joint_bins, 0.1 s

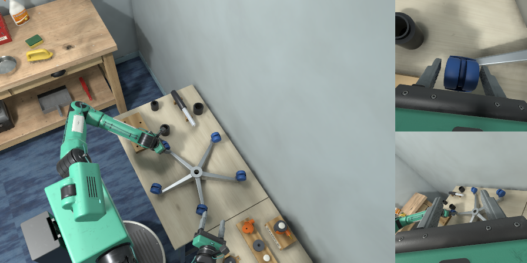R joints 12 72 19 140 -84 47 32, 451 -250 516, 66 72 -23, 60 -68 -41, 69. L joints 32 65 -62 117 31 -60 -120, 532 340 43, 51 0 -86, 0 -100 0, 70. Torso joints 712. Base. Camera 182 -493 1781, 28 41 -87, 86 -51 4

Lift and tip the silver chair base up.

133 130 113 121 130 122 132 102 129 130 129 131 129 126 128 163 128 128 128 128
